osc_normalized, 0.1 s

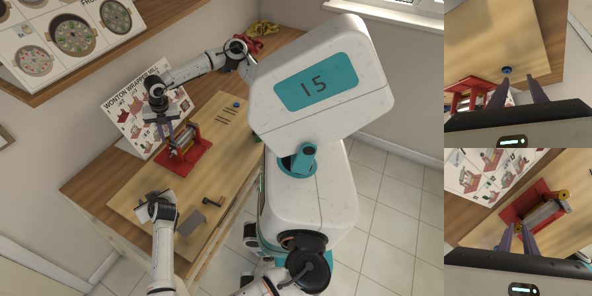R 519 -257 1009, 0 0 -100, -95 -32 0, 24. L 538 -15 939, 49 -51 -71, 72 69 0, 50. Base. Camera 214 401 1773, 8 -64 -77, -99 -12 0

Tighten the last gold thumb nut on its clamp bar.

[0.000, -0.001, 0.000, 0.012, 0.000, -0.327, 0.76, 0.000, 0.000, 0.000, 0.000, 0.000, 0.000, 0.22, 0.000, 0.000, 0.000]
